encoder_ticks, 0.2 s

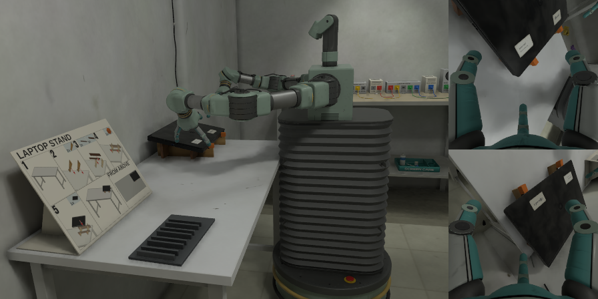R joints 78 46 -63 76 145 -102 26, 573 -217 896, 2 66 -75, 82 42 39, 142, tips 0 -82 147, 71 41 146, -71 41 147. L joints 88 51 -86 78 -75 85 -99, 564 217 885, 2 -71 -71, -9 -71 70, 142, tips 0 82 147, 71 -41 147, -71 -41 146. Torso joints 226. Base. Camera 23 1706 1245, 26 -93 -27, -97 -26 -5
2939,2576,1328,2909,3698,886,2344,142,0,-82,147,71,41,146,-71,41,147,3052,2629,1067,2935,1189,3017,927,142,0,82,147,71,-41,147,-71,-41,146,226,0,0,2048

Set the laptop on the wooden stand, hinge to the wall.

2957,2655,1329,3046,3737,891,2414,142,0,-82,147,71,41,146,-71,41,147,3081,2713,1082,3076,1190,3014,1003,142,0,82,147,70,-41,147,-71,-41,146,226,0,0,2048
